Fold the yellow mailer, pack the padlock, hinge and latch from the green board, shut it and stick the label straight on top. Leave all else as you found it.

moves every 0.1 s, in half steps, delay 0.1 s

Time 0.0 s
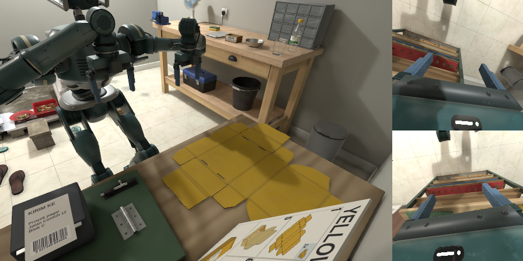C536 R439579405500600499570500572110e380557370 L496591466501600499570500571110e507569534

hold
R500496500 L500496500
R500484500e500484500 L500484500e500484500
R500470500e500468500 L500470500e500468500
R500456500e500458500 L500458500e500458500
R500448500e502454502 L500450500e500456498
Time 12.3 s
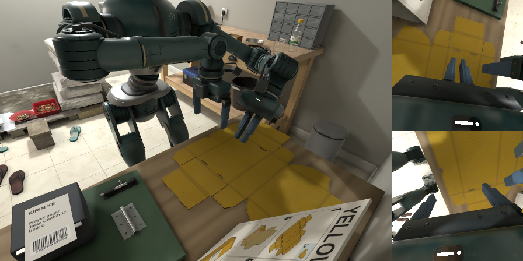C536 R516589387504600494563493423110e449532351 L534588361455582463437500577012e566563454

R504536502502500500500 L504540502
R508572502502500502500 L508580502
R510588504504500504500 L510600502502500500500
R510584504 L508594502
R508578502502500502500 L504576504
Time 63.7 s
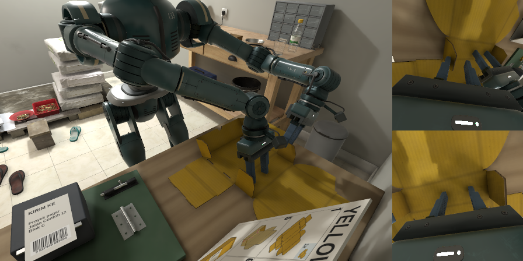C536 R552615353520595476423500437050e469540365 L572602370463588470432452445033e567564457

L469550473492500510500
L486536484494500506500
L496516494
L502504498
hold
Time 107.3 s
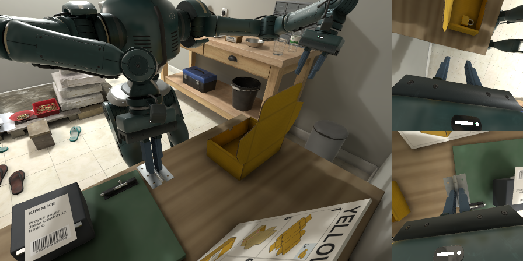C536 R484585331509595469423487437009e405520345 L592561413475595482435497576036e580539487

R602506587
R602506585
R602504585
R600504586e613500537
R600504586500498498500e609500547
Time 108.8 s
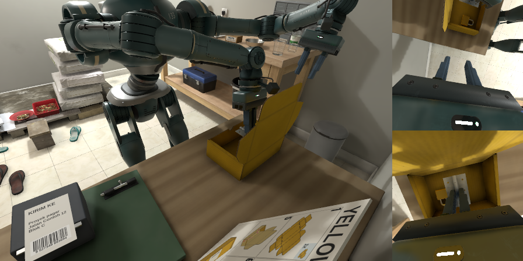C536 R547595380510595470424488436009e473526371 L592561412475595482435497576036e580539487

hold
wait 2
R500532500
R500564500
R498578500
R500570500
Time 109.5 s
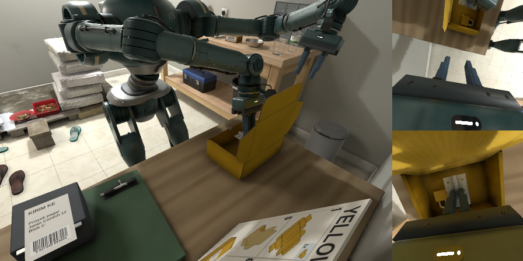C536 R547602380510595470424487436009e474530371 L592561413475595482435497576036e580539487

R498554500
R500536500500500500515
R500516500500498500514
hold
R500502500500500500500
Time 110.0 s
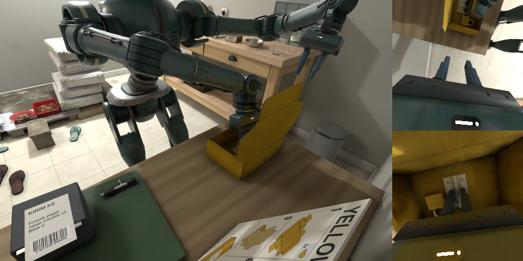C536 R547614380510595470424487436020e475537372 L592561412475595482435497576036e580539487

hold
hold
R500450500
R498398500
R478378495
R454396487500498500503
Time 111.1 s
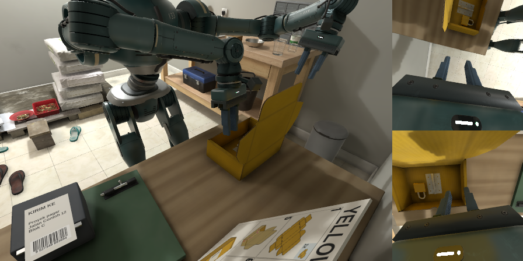C536 R527588368512596474438487423030e452520354 L592561412474595482435497576036e580539487

R394496417504460510503
R390496423504458510500
R384496431506456510500
R383496445506448512500
R383494457506440514500e384506505
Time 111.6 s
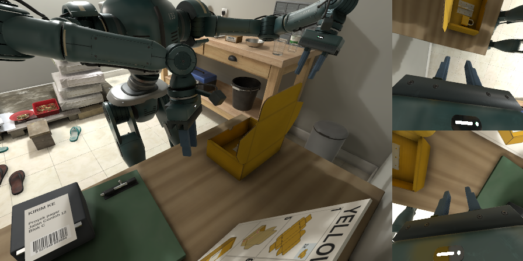C536 R498587346512598483473487405036e418521344 L592561412474595482435497576036e580539487

R381494467506434514500
R379494473508432514500
R377494477508434516500
R381498479506436516500
R400520483506446512500
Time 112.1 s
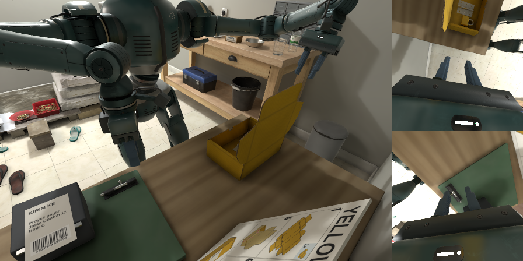C536 R463585337506600496538494408036e383527350 L592561412474595482435497576036e580539487

R424544486504458510500
R456572491502476508500
R484584496
R498558500
R500520500
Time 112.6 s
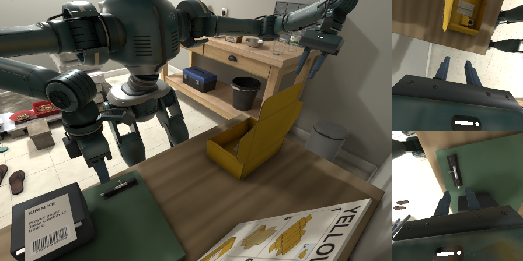C536 R449599334500600500560500420036e376532352 L592561413475595482435497576036e580539487

hold
hold
hold
R502530500e508500496
R504556500e516504492
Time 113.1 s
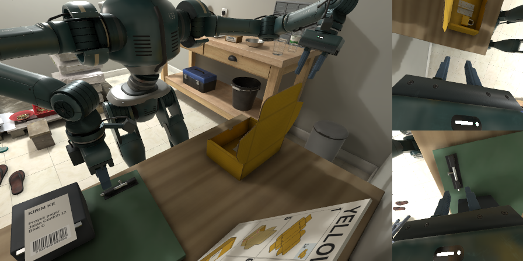C536 R449602334500600500560499420036e377533352 L592561413475595482435497576036e580539487

R502558500
R500540500
R500522500
R500508500
hold
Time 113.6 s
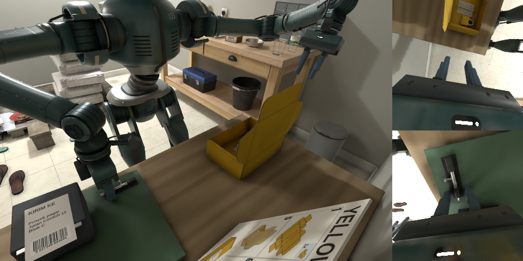C536 R450613334500600500560500420036e380535351 L592561413475595482435497576036e580539487

R500498500500500500464
R500498500
hold
hold
hold
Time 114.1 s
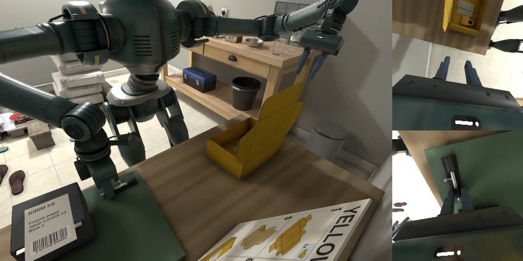C536 R449613334500600500560500420013e379535351 L592561412475595482435497576036e580539487

hold
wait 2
R500470500
R500434500
R504400500
R510384502502504500500
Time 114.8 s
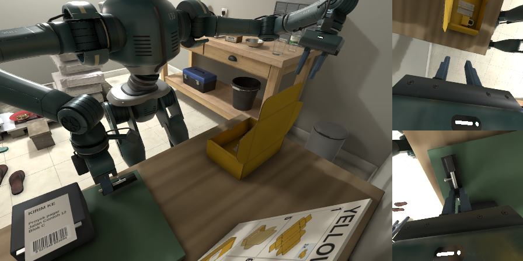C536 R449606334500600500560500420012e378533352 L592561412475595482435497576036e580539487

R532400511502520500500e520464494
R559430521500538502500
R585468530500552502500
R601494535500562500500
R607508537500566500500
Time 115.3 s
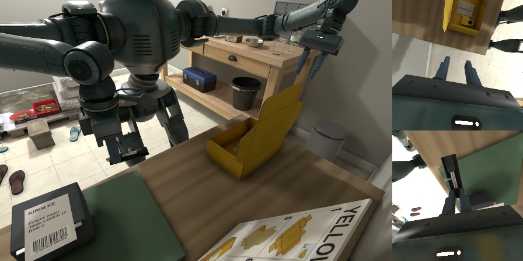C536 R461585338500600500538500408012e386525349 L592561413475595482435497576036e580539487

R607508539500566498500e604480481
R603506545500566498500e604478491
R601506549500566498500
R606506559500562498500
R610506569500558500500
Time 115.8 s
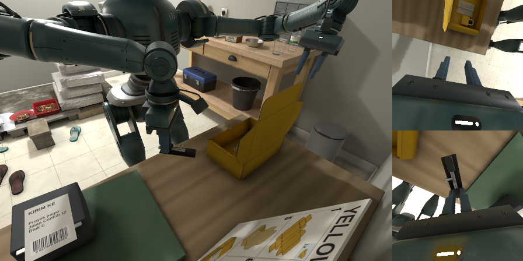C536 R489587350500600500479500402012e414520344 L592561413475595483435497576036e580539487

R608506579500554500500
R604506583500554498500e613490533
R602508583500554498500
R598514576498550500500
R583530552500532500500
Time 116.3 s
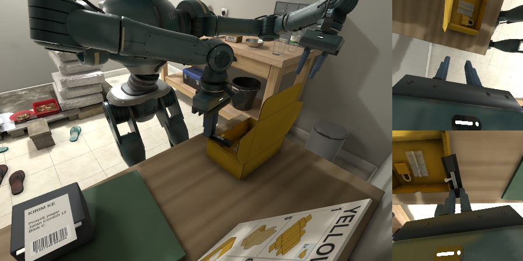C536 R520589373500600500430500428012e452519355 L592561413475595482435497576036e580539487

R563540524500512498500
R532530505
R510512500
hold
hold
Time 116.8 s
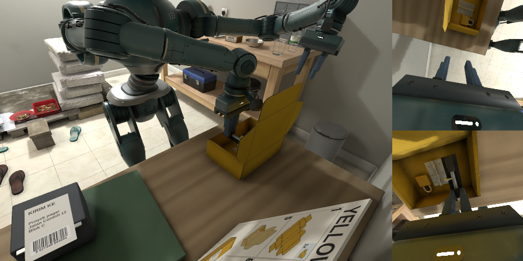C536 R531595378500600500424500436012e460523359 L592561412475595482435497576036e580539487

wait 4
R500498498
hold
hold
hold
R500532500
R500566500
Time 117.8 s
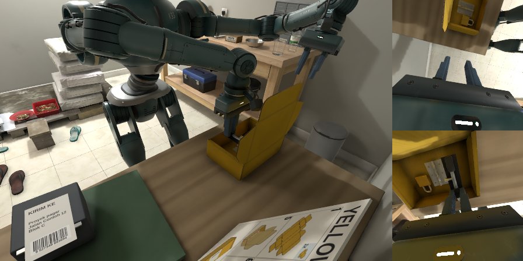C536 R531595378500600500424500435012e460523359 L592561412475595482435497576036e580539487

R500580500
R500574500
R498556502
R498538500500500500515
R500518500500500500514
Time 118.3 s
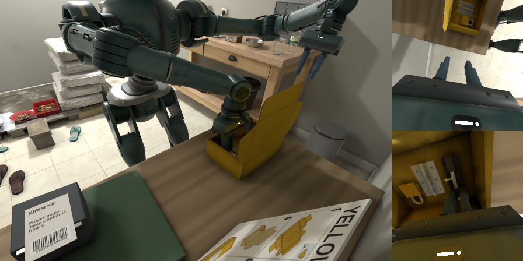C536 R530614378500600500424500435013e462534359 L592561412475595482435497576036e580539487

hold
hold
hold
hold
R500460500 L491508456500500498500
R500418498 L480516410502500496500
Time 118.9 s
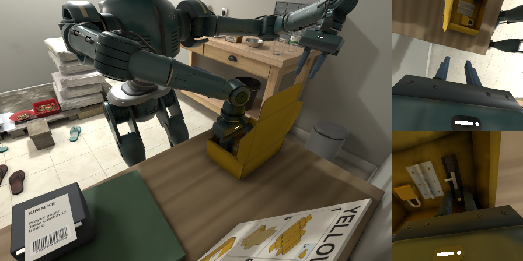C536 R530615378500600500424500435026e462533359 L592561412475595482435497576036e580539484

R496394492500498498500 L473518389502502496500
R488394484500490496503 L477516399502500496500
R477410471500468490500 L486510438500500496500
R467432457500444484500 L493504476
R459446447499432480500e409482458 Le500486506
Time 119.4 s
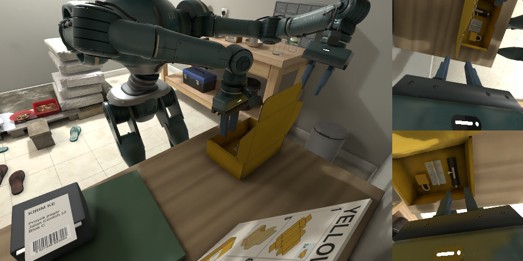C536 R528591374504600500431503428029e454521355 L586565390477596484436497577036e576537466

R457450441499432478503
R455452441499432478500
R455452443499432480500
R463456443499432480500
R477460443497432478500
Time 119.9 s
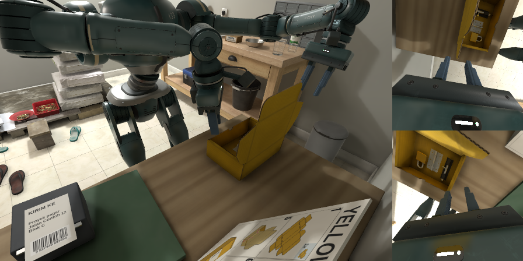C536 R516577359522597507488510401032e430520346 L586565390478596484436498577036e576535467

R504472440497430478500
R532482437499430480503
R556492439500434482500
R569496442498440482500
R549500463498460486500
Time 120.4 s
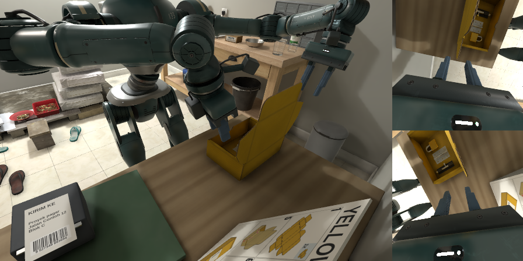C536 R520570343530592524550506413035e430527345 L586565390478596484436498577036e576536467

R522502487
R504500498498496498500
hold
R500500500
hold
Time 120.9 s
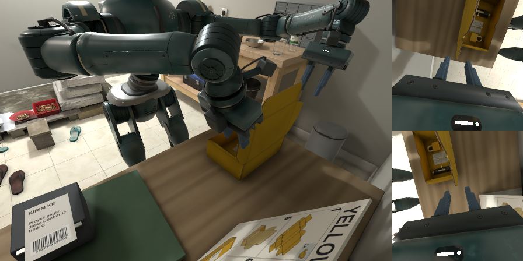C536 R526569339531590529565502424035e439529347 L586565390478596484436498577036e576536467

hold
hold
Re500498502 Le500502500
R500498500 L500498500
Re502506502 Le498508496
